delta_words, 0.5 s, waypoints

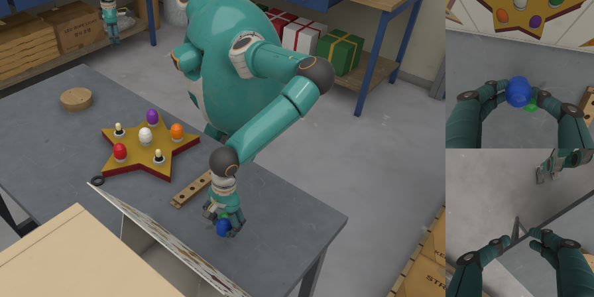R -449 805 1606, 0 100 -1, 27 -1 -96, 30, tips 0 -24 145, 12 23 146, -12 23 147. L 13 878 688, 0 100 0, -82 0 58, 33, tips 0 25 145, 12 -25 146, -12 -26 146. Base. Camera 948, 1 66 75, 100 -1 0

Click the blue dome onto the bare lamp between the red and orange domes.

R right 0 open 1t500500500i500501500m500500500 L left 54 up 61 away 76 tipaway 0 close 15t500472487i500522492m500525491 B500500500
